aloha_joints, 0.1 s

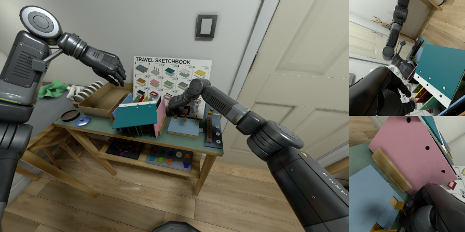R joints 87 9 -67 55 87 -65 -52, 652 35 819, 21 -1 -98, 6 100 0, 0, tips 15 37 124, 17 55 125, 6 44 74, -10 40 65, -21 39 59. L joints 94 44 -41 76 101 -97 -71, 582 257 1040, 42 -6 -91, 14 99 0, 1, tips 15 -35 125, 16 -58 126, 7 -44 74, -10 -41 66, -22 -39 60. Torso joints 173. Base. Head 4 33. Camera 174 8 1258, 73 6 -68, 7 -100 -1
[1.638, 0.773, -0.718, 1.334, 1.767, -1.686, -1.234, 0.01, 0.015, -0.035, 0.125, 0.016, -0.058, 0.126, 0.007, -0.044, 0.074, -0.010, -0.041, 0.066, -0.022, -0.039, 0.060, 1.521, 0.155, -1.175, 0.959, 1.519, -1.135, -0.908, 0.00, 0.015, 0.037, 0.124, 0.017, 0.055, 0.125, 0.006, 0.044, 0.074, -0.010, 0.040, 0.065, -0.021, 0.039, 0.059, 0.173, 0.000, 0.000, 0.000, 0.068, 0.571]

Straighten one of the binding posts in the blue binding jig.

[1.637, 0.773, -0.718, 1.335, 1.767, -1.686, -1.234, 0.01, 0.016, -0.036, 0.125, 0.016, -0.058, 0.126, 0.007, -0.044, 0.074, -0.010, -0.041, 0.066, -0.021, -0.039, 0.060, 1.521, 0.155, -1.176, 0.959, 1.519, -1.135, -0.907, 0.00, 0.015, 0.039, 0.123, 0.016, 0.051, 0.124, 0.006, 0.044, 0.072, -0.010, 0.040, 0.064, -0.021, 0.039, 0.058, 0.173, 0.000, 0.000, 0.000, 0.067, 0.571]
